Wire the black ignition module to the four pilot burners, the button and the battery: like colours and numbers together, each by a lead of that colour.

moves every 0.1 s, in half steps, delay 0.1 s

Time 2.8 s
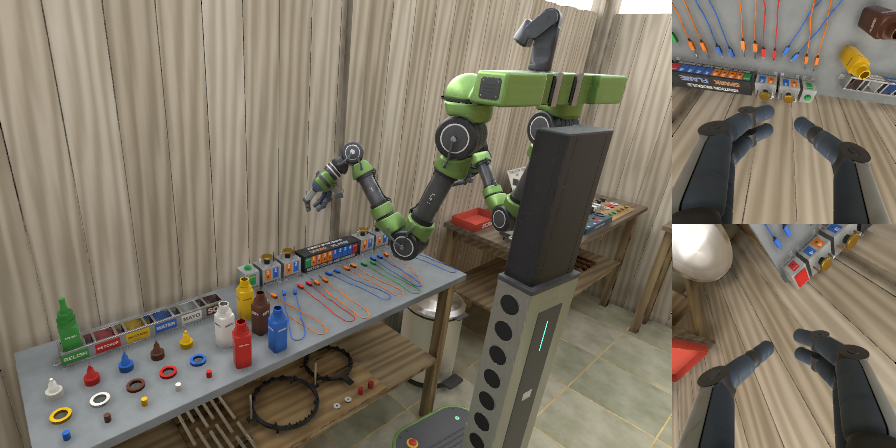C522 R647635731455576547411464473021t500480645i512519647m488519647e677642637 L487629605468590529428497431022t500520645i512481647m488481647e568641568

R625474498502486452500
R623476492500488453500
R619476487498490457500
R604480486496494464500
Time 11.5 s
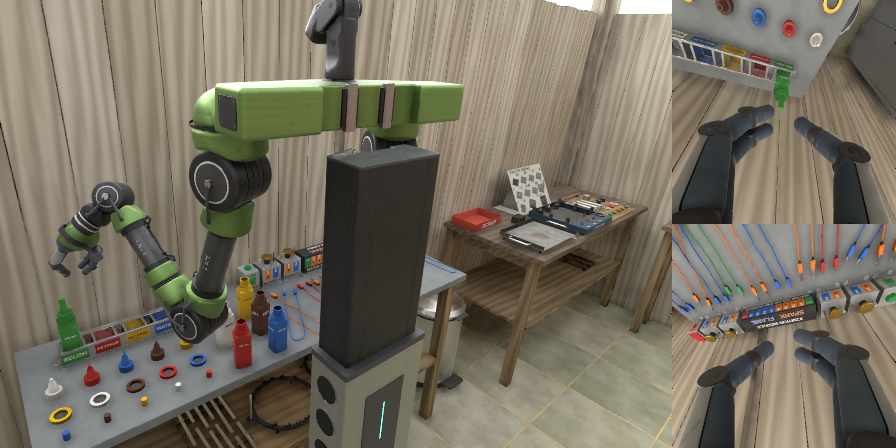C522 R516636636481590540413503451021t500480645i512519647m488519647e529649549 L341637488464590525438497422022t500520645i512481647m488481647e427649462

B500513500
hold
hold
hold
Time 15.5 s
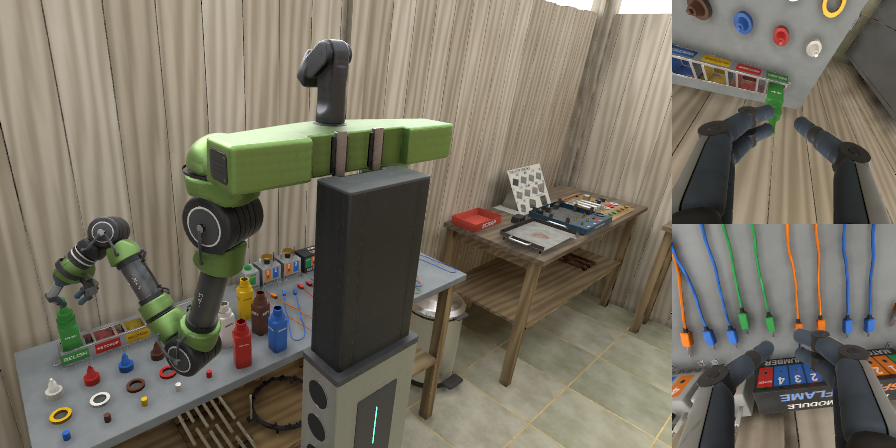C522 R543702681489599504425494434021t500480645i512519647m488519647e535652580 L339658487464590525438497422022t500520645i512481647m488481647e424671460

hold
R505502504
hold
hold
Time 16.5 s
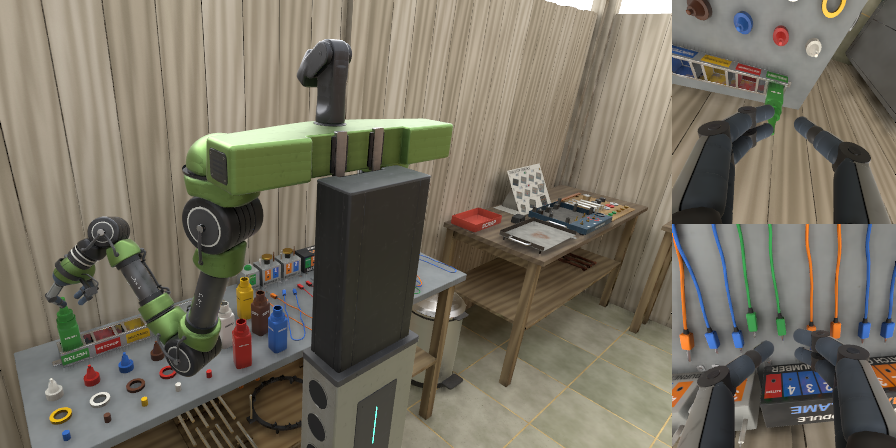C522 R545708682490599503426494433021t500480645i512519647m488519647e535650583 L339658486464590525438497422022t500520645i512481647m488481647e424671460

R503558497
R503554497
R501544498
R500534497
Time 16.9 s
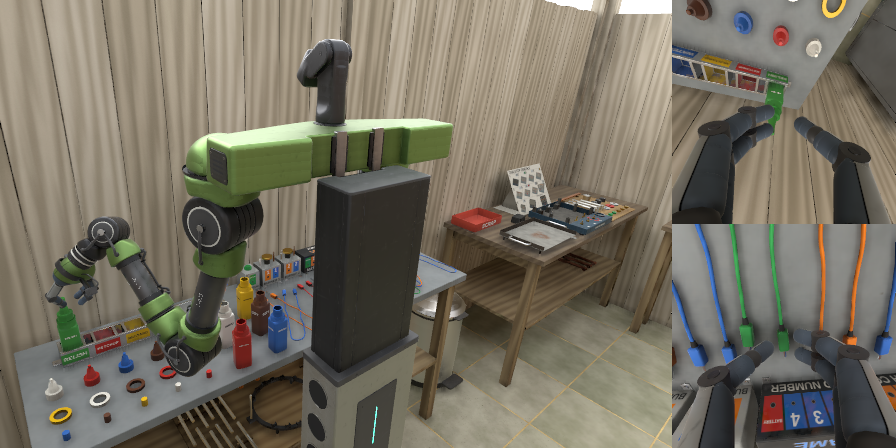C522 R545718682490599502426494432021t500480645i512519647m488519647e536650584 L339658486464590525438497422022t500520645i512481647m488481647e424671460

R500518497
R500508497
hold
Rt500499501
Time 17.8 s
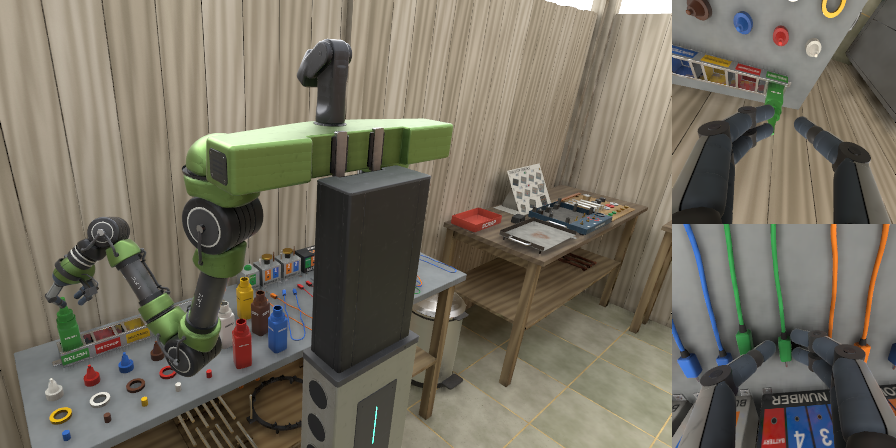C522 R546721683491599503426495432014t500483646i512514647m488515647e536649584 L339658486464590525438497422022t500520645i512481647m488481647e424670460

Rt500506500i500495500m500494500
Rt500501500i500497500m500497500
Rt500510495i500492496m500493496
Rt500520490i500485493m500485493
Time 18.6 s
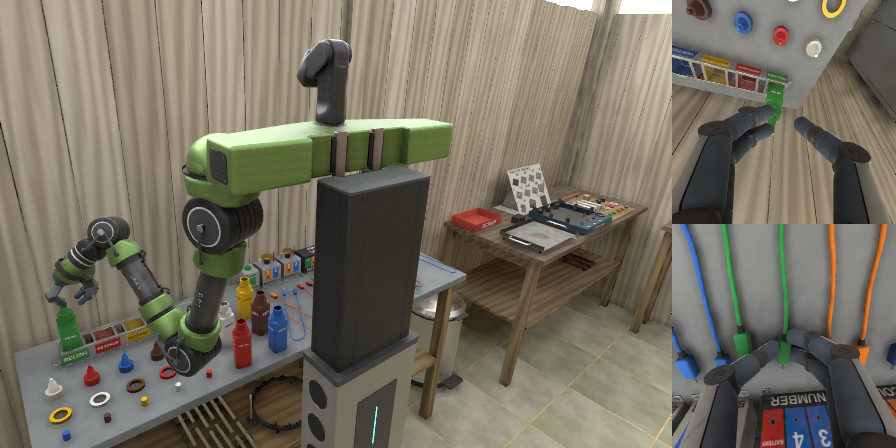C522 R545720682490599503427495432006t500488643i512511646m488511646e536650583 L339658486464590525438497422022t500520645i512481647m488481647e424671460

R511450483t500516493i500486494m500486494
R513454482
R510464488
R506478492
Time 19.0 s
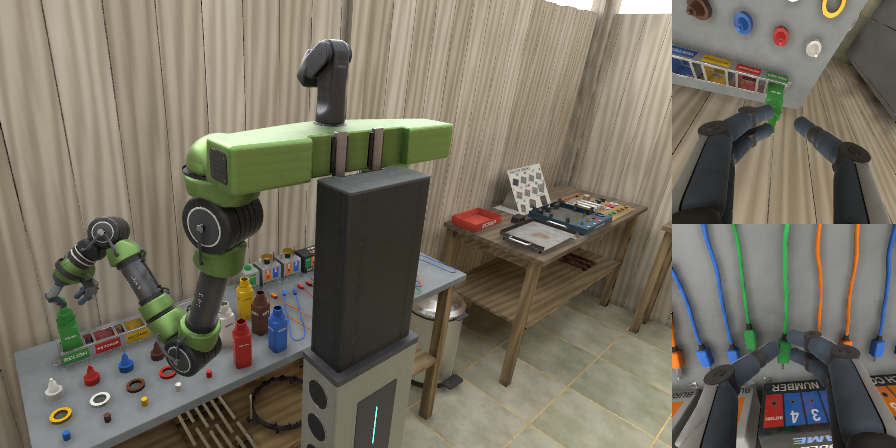C522 R548712680490599503426495432006t500488644i512511646m488511646e536653580 L339658486464590525438497422022t500520645i512481647m488481647e424671460

hold
hold
hold
hold
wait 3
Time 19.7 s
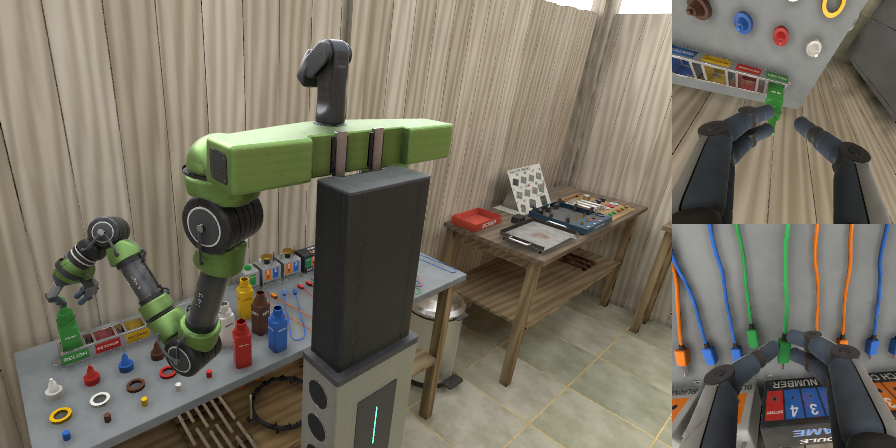C522 R548712680490599503426495432006t500488644i512511646m488511646e537653580 L339658486464590525438497422022t500520645i512481647m488481647e424671460

hold
R497474500501494498500
R493446505501486498500
R487410512504476498500
R483384517504468498500
R484364518507466498500
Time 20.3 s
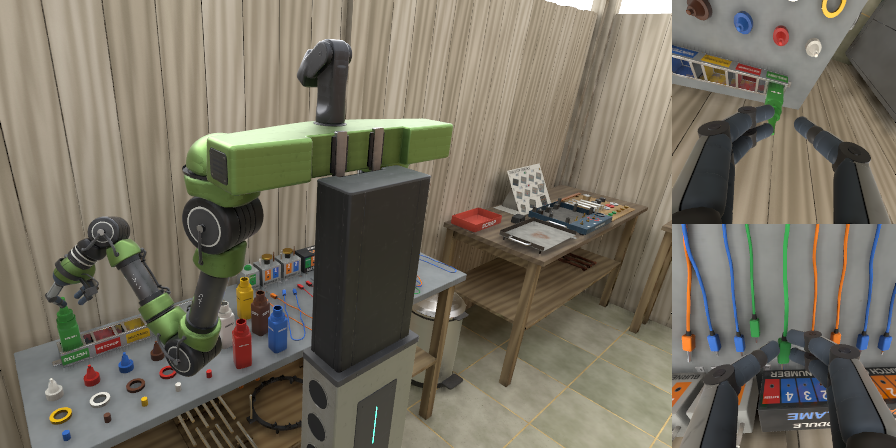C522 R546702681491600503433496426006t500488644i512511646m488511646e536652580 L339658486464590525438497422022t500520645i512481647m488481647e424671460

R489354519509470502500
R494350519512476510500
R499348517513484516500
R504348517515492523500
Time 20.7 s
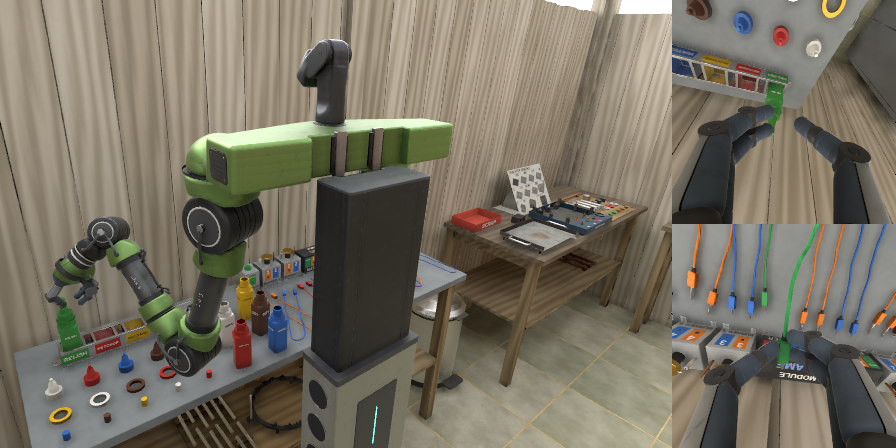C522 R544677685488599507447500415006t500488644i512511646m488511646e538648585 L339658486464590525438497422022t500520645i512481647m488481647e424671460

R508348515515496526500
R512350513518498528500
R511348512518500528500
R512348510517500530500
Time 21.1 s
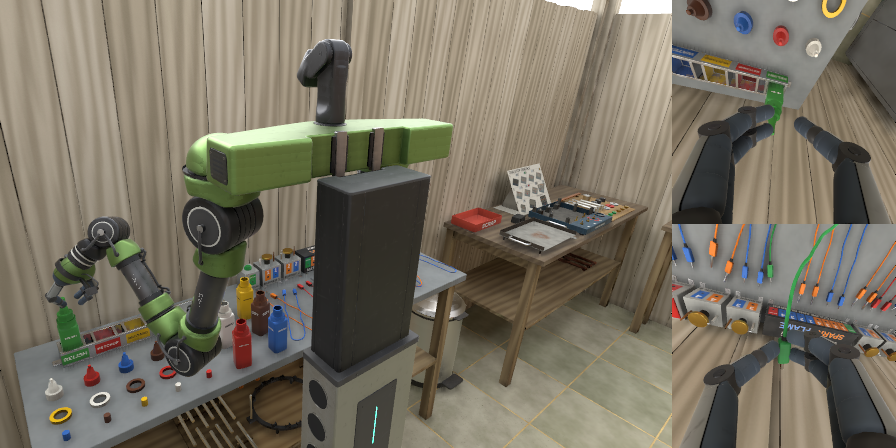C522 R545650689473595517449500414006t500488644i512511646m488511646e543641591 L339658486464590525438497422022t500520645i512481647m488481647e424671460

R512348510517500530500
R513350509517500530500
R515350507517500530500
R514350502517500530500
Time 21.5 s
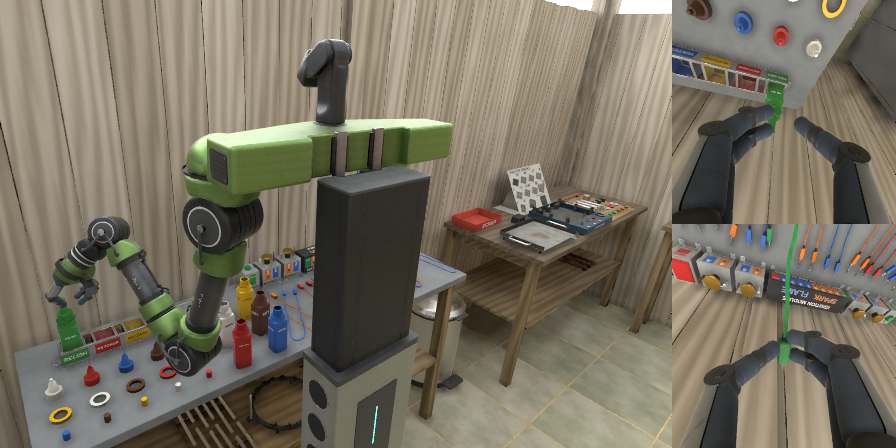C522 R547624691457586526449500414006t500488644i512511646m488511646e551630598 L339658486464590525438497422022t500520645i512481647m488481647e424671460

R514350496517500530500
R514352493519500530500
R513354490518500528500
R513364488518500528500
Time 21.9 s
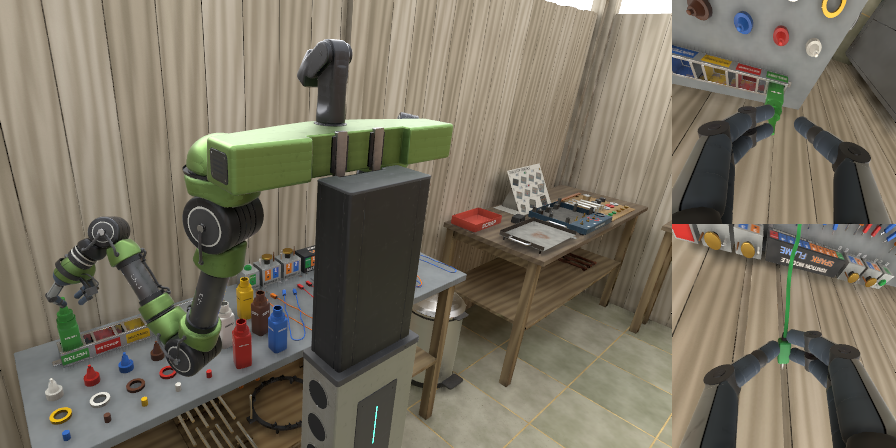C522 R549598692442574534449500414006t500488644i512511646m488511646e558619602 L339658486464590525438497422022t500520645i512481647m488481647e424671460

R512374486516500527500
R512390489515500526500
R512400489513498522500
R511408491512498520500
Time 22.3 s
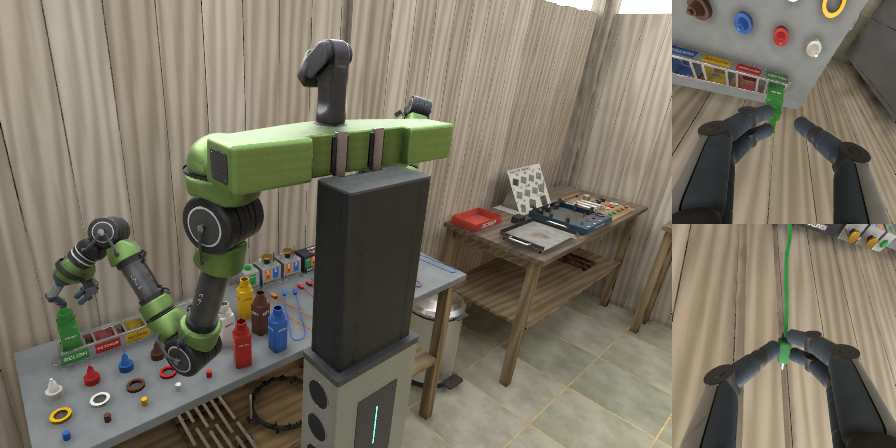C522 R551576691431560541449500414006t500488644i512511646m488511646e564610604 L339658486464590525438497422022t500520645i512481647m488481647e424670460

R510410488512500520500
R509408487512500520500
R508404478513500522500
R507422448511500518500
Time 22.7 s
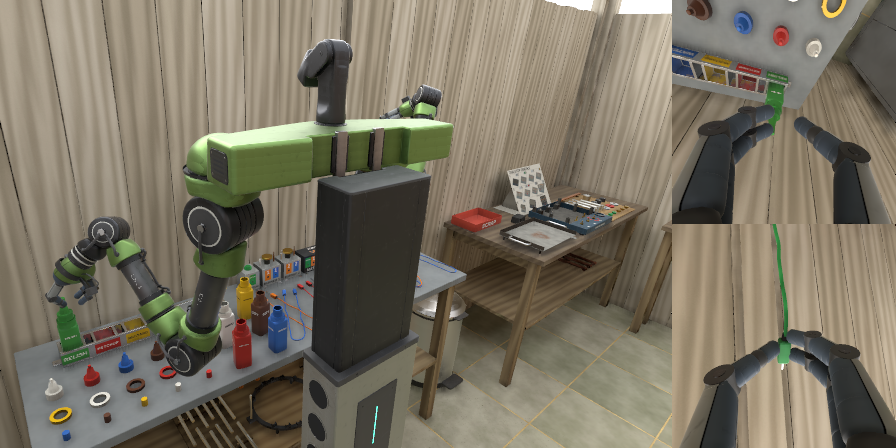C522 R553560689425549544449500414006t500488644i512511646m488511646e569603604 L339658486464590525438497422022t500520645i512481647m488481647e424670460

R506446416510500516500
R501472393508500512500
R500488385507500511500t500519491i500484493m500484493
R499494384505500510500t500521489i500482491m500482491
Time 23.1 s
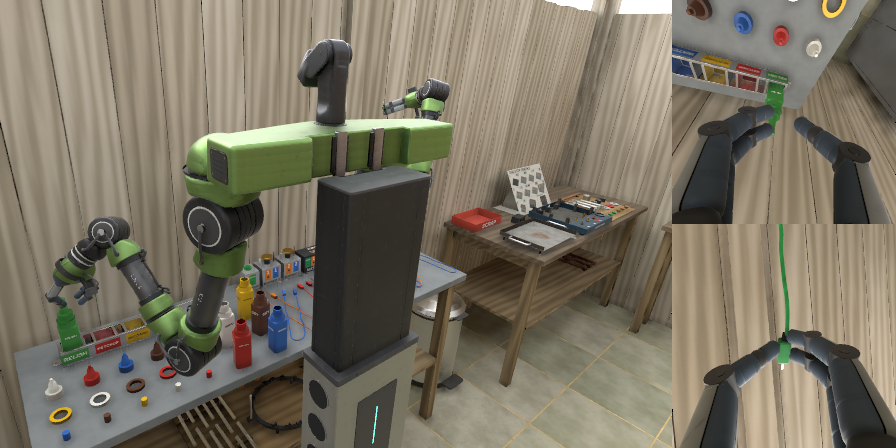C522 R554551676421539547449500414006t500488644i512511646m488511646e574608600 L339658486464590525438497422022t500520645i512481647m488481647e424670460

R500498385505498510500t500523487i500480490m500480490
R500498385507498511500
R500500385507498514500t500523488
R500498385507498514500
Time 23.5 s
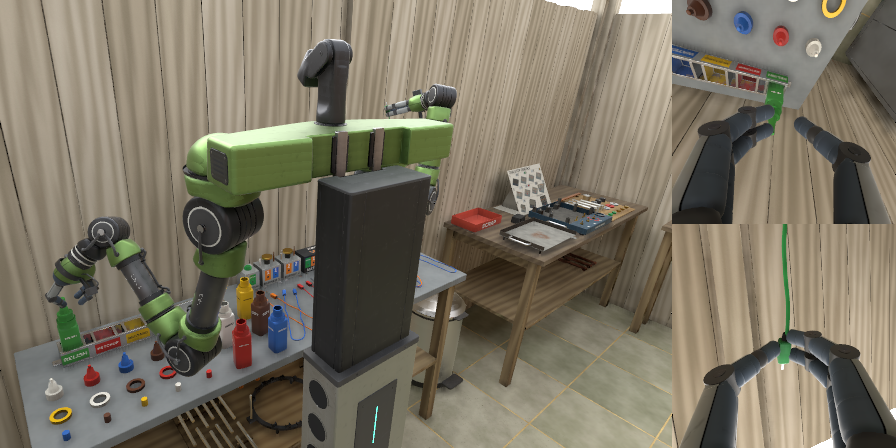C522 R554550654418530549449500414006t500488643i512511646m488511646e580617593 L339658486464590525438497422022t500520645i512481647m488481647e424670460

R502498383505498512500
R500498385507498511500
R500498385505498510500
R499498387506498508500
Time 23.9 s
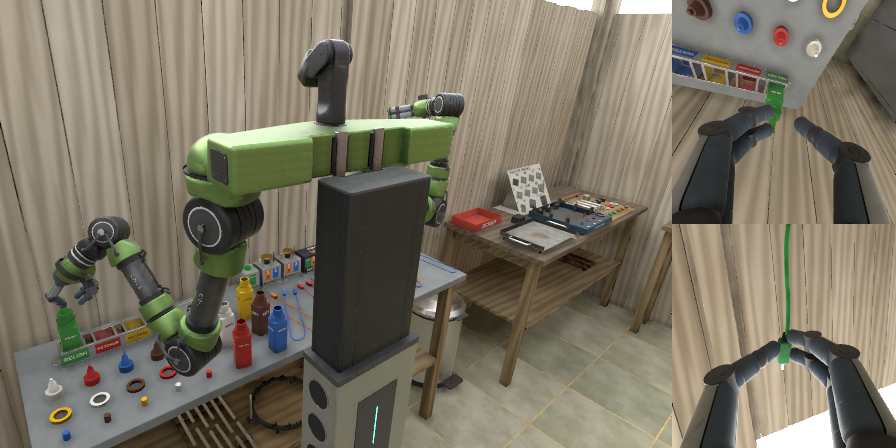C522 R554550637417523550449500414006t500488643i512511646m488511646e587623585 L339658486464590525438497422022t500520645i512481647m488481647e424670460

R498498388504498508500
R499500402505498507500
R499500423
R500500453
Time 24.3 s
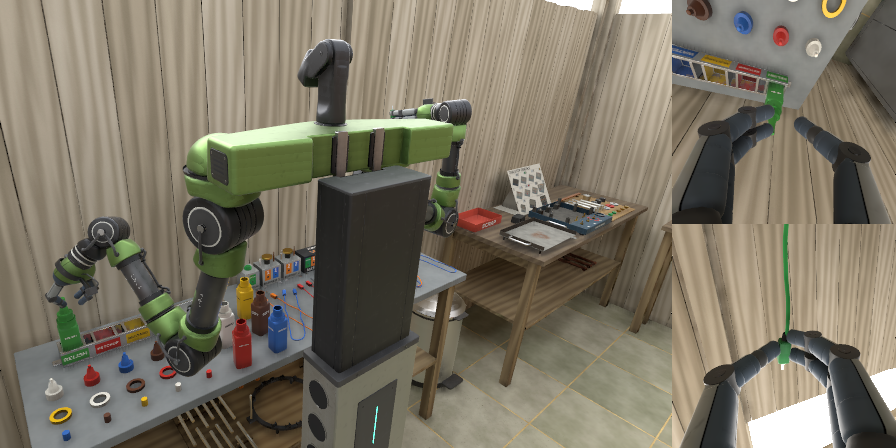C522 R554550618415518550449500414006t500488643i512511646m488511646e594626576 L339658486464590525438497422022t500520645i512481647m488481647e424670460

R498498477t500521489i500482491m500482491
Rt500516493i500486494m500486494
R498498496
hold
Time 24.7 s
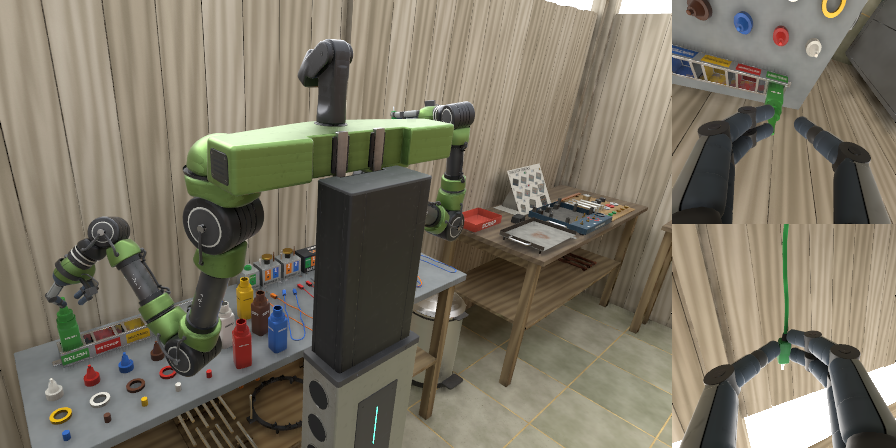C522 R553550615415518550449500414006t500488644i512511646m488512646e595626575 L339658486464590525438497422022t500520645i512481647m488481647e424670460

hold
hold
R501498493
R501498493
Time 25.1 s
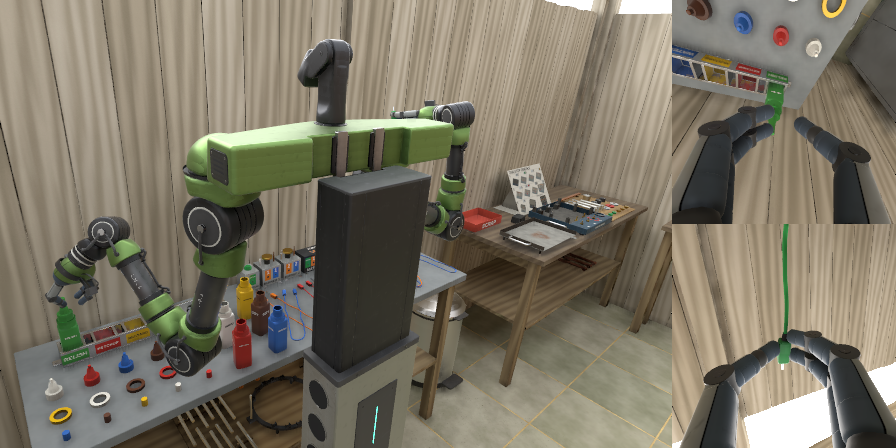C522 R554550615415518550450500414006t500488644i512511646m488512646e595626574 L339658486464590525438497422022t500520645i512481647m488481647e424670460

hold
hold
hold
hold
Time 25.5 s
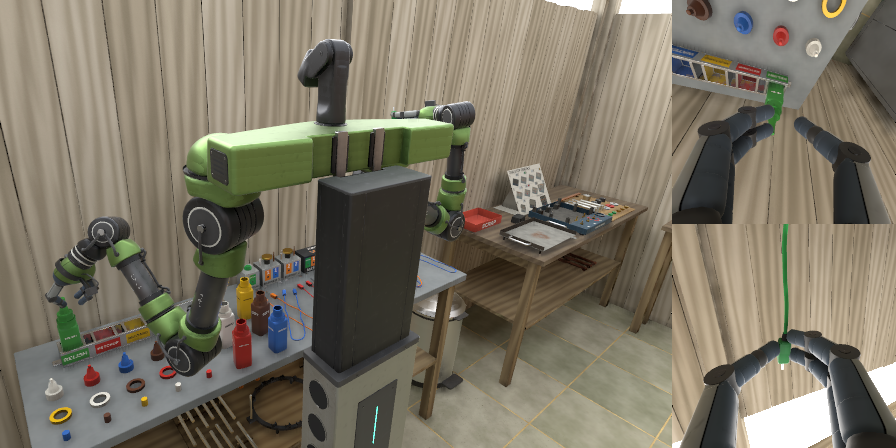C522 R554550615415518550450500414006t500488644i512511646m488512646e596626574 L339658486464590525438497422022t500520645i512481647m488481647e424670460

hold
hold
hold
hold
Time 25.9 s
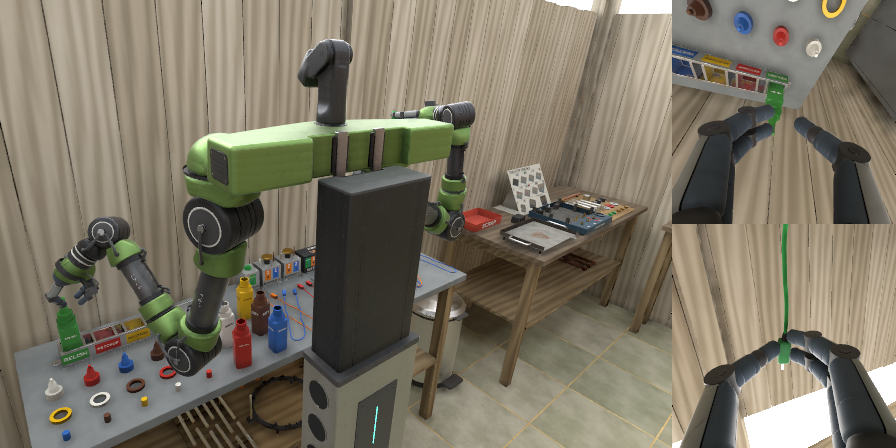C522 R554550615415518550450500414006t500488644i512511646m488512646e596626574 L339658486464590525438497422022t500520645i512481647m488481647e424670460

hold
hold
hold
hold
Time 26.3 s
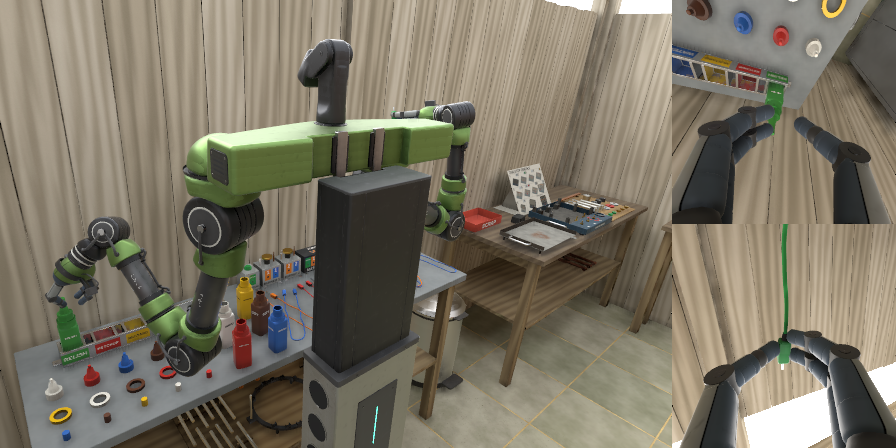C522 R554550615415518550450500414006t500488644i512511646m488512646e596626574 L339658486464590525438497422022t500520645i512481647m488481647e424670460

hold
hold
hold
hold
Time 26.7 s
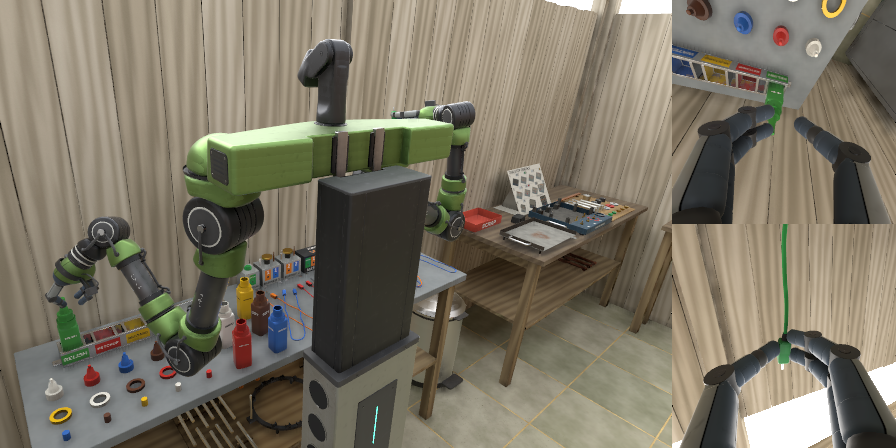C522 R554550615415518550450500414006t500488644i512511646m488512646e596626574 L339658486464590525438497422022t500520645i512481647m488481647e424670460

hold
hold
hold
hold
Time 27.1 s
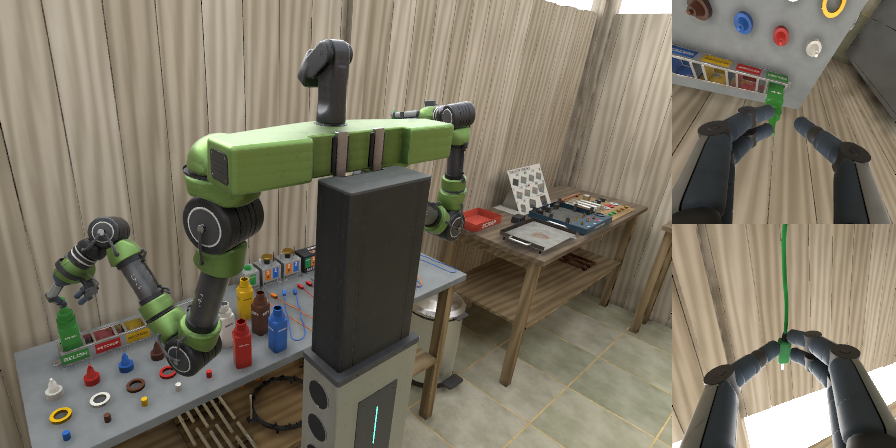C522 R554550615415518550450500414006t500488644i512511646m488512646e596626574 L339658486464590525438497422022t500520645i512481647m488481647e424670460

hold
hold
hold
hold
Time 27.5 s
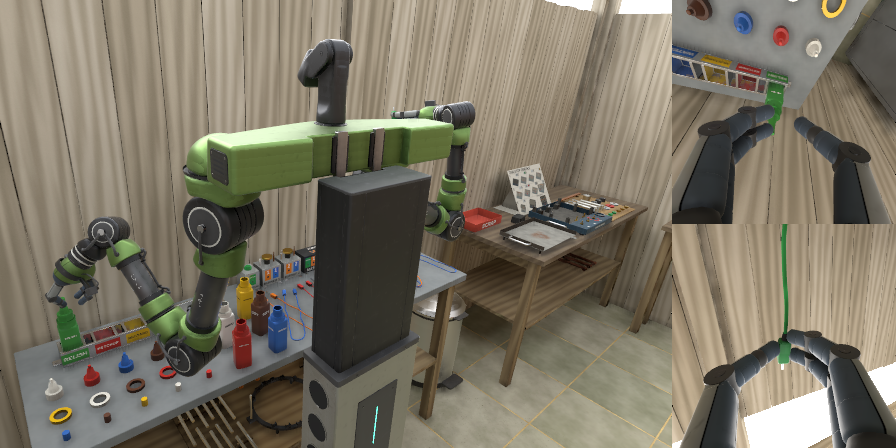C522 R554550615415518550450500414006t500488644i512511646m488512646e596626574 L339658486464590525438497422022t500520645i512481647m488481647e424670460

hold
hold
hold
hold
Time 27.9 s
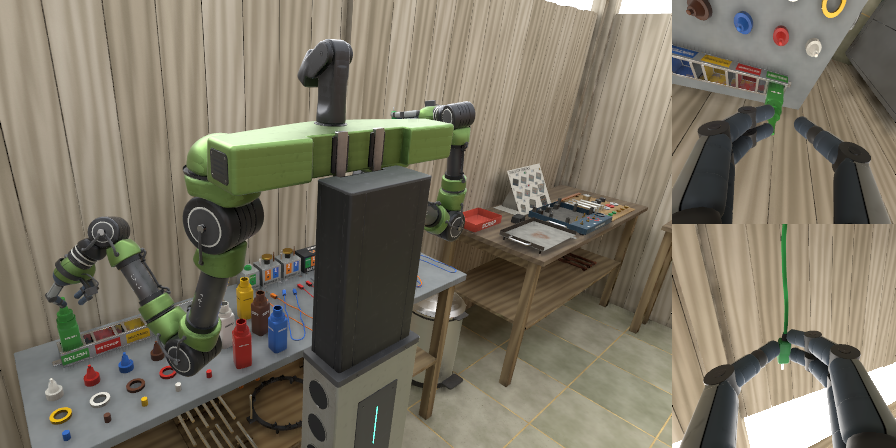C522 R554550615415518550450500414006t500488644i512511646m488512646e596626574 L339658486464590525438497422022t500520645i512481647m488481647e424670460

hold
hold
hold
R500520497497496503500
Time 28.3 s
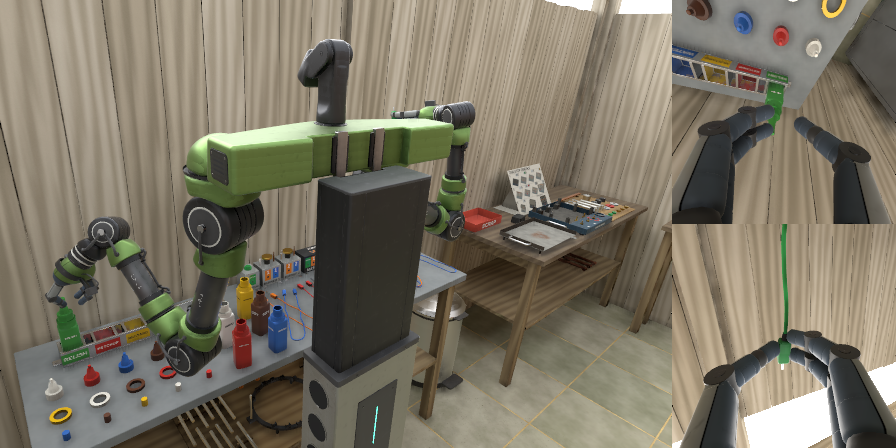C522 R554550615415518550450500414006t500488644i512511646m488512646e596626574 L339658486464590525438497422022t500520645i512481647m488481647e424670460

R497546500493492505500
R490574497488484508500
R478590492485478508500
R460600479481474507500
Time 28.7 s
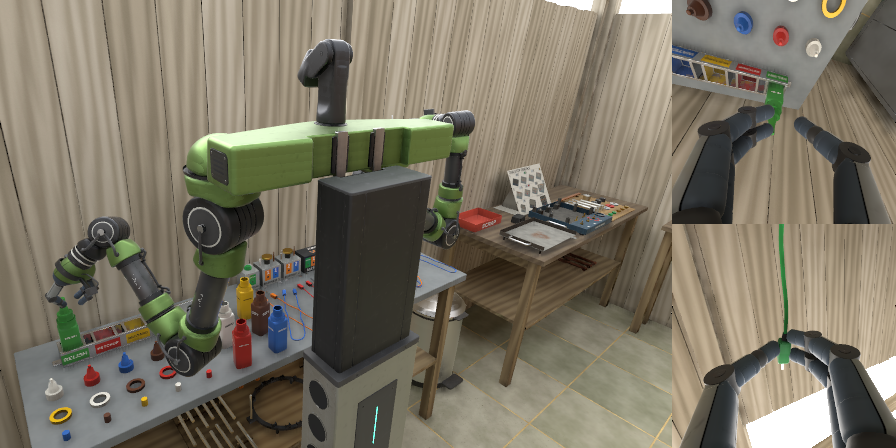C522 R551563615410517540459492409006t500488644i512511646m488512646e590636571 L339658486464590525438497422022t500520645i512481647m488481647e424670460

R443602468478470507500t500517492i500485493m500485493
R430600456478468507500t500520490i500483492m500483492
R424598451479466506500t500522489i500481491m500481491
R421596448482464503500t500523487i500480490m500480490
